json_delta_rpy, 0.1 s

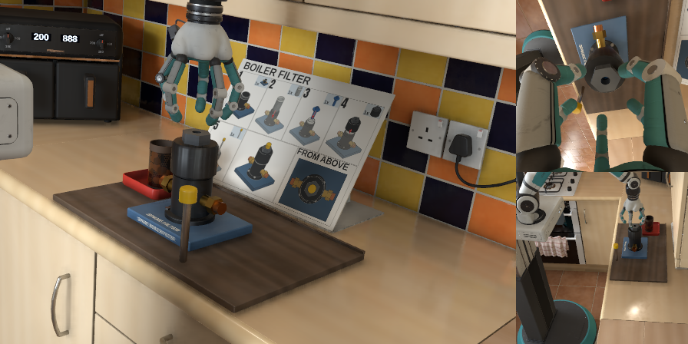R 569 202 233, 0 0 -100, 51 -86 0, 79, tips 0 -47 146, 45 -15 146, 28 39 146, -28 38 146, -45 -15 147. Base. Camera -61 -680 477, 63 71 -30, 76 -64 11

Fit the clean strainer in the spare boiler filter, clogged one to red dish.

{"arm": {"position": {"x": -11.4, "y": -14.4, "z": -0.4}, "rotation": {"roll": 0.4, "pitch": 0.2, "yaw": 4.3}, "grip": 0.37, "thumb": {"thumb_x": 0.0, "thumb_y": 3.4, "thumb_z": 0.0}, "index": {"index_x": -2.8, "index_y": 0.0, "index_z": 0.1}, "middle": {"middle_x": -2.0, "middle_y": -3.5, "middle_z": 0.0}, "ring": {"ring_x": 1.8, "ring_y": -2.7, "ring_z": 0.1}, "little": {"little_x": 3.2, "little_y": 0.9, "little_z": 0.1}}}
